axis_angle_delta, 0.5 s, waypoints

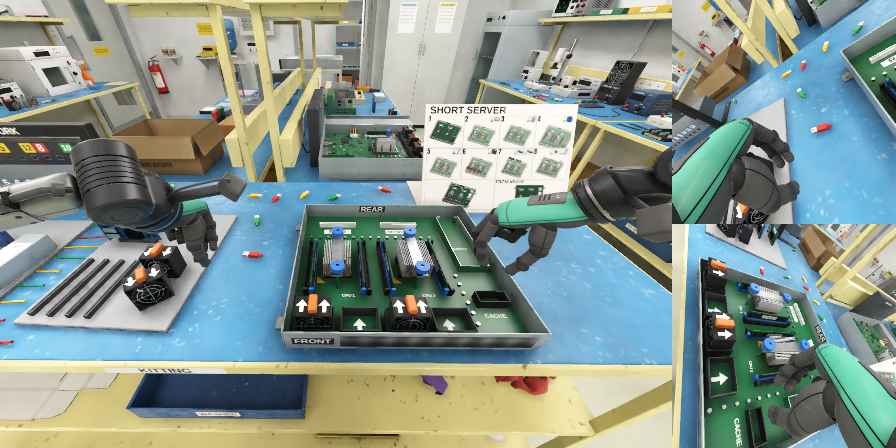R 445 -264 131, -1 0 -100, 64 77 -1, 23, tips 15 28 125, 23 65 126, 6 66 125, -10 40 66, -21 40 59. L 477 230 121, 0 3 -100, -97 -25 -1, 23, tips 15 -28 125, 23 -65 126, 7 -66 126, -10 -40 66, -21 -40 60. Base. Camera 158 0 432, 79 0 -61, 0 -100 0

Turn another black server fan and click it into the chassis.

right position: 0.0 0.0 0.0; gripper: 2.3; thumb: 0.0 -0.1 0.0; index: 0.0 0.1 -0.1; middle: 0.0 0.0 0.0; ring: 0.0 0.0 0.0; little: 0.0 0.0 0.0
left position: 3.0 7.1 0.0; rotation: -0.01 0.00 1.00 39.5; gripper: 2.3; thumb: 0.0 0.0 0.0; index: 0.0 0.0 0.0; middle: 0.0 0.0 0.0; ring: 0.0 0.0 0.0; little: 0.0 0.0 0.0
base: 0.0 0.0 0.0
